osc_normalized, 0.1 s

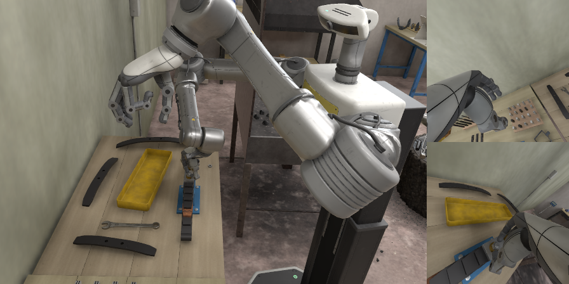R 465 -203 148, -1 1 -100, 38 -93 -1, 12, tips 16 31 122, 18 71 124, 7 48 80, -11 44 71. L 620 234 624, 0 0 -100, -100 0 0, 49, tips 13 -18 134, 25 -83 135, 6 -83 135, -11 -44 71. Base. Camera 623 850 939, -19 -83 -52, -98 19 5

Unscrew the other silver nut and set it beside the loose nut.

[0.004, 0.006, 0.004, -0.006, 0.001, -0.349, 0.77, 0.000, 0.000, 0.000, 0.000, 0.000, 0.000, 0.000, 0.000, 0.000, 0.000, 0.000, 0.000, 0.001, 0.005, -0.001, 0.000, 0.000, 0.000, 0.05, 0.000, 0.000, 0.000, 0.000, 0.000, 0.000, 0.000, 0.000, 0.000, 0.000, 0.000, 0.000, 0.000, 0.000, 0.000]
